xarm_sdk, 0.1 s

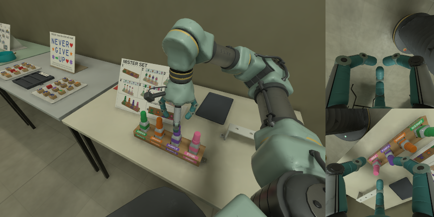R 363 -260 247, 1 -1 -100, 78 -62 1, 65, tips 0 -41 146, 35 20 147, -35 21 146. L 398 287 206, 0 0 -100, -19 -98 0, 15, tips 0 16 132, 14 -8 132, -14 -8 132. Base. Camera 98 -44 575, 66 -40 -64, -52 -86 0
right.set_servo_cartesian([362.9, -259.7, 247.0, 179.4, 0.0, 51.3])
right.set_gripper_position(391)
right.move_thumb(0.0, -40.9, 146.2)
right.move_index(35.0, 20.2, 146.8)
right.move_middle(-35.1, 20.6, 146.1)
left.set_servo_cartesian([397.5, 287.3, 206.2, -179.8, 0.1, -10.8])
left.set_gripper_position(91)
left.move_thumb(0.0, 15.5, 132.2)
left.move_index(13.8, -7.5, 132.5)
left.move_middle(-13.6, -7.5, 132.4)
base.move(0.0, 0.0, 0.0)

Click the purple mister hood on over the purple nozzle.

right.set_servo_cartesian([334.2, -233.3, 239.9, 179.8, 0.1, 51.3])
right.set_gripper_position(392)
right.move_thumb(0.0, -41.1, 146.3)
right.move_index(35.8, 20.1, 146.3)
right.move_middle(-35.4, 20.7, 146.1)
left.set_servo_cartesian([397.7, 287.3, 206.0, -179.7, 0.1, -10.8])
left.set_gripper_position(94)
left.move_thumb(0.0, 15.3, 132.3)
left.move_index(13.7, -7.4, 132.6)
left.move_middle(-13.8, -7.7, 132.6)
base.move(0.2, -0.1, 0.0)
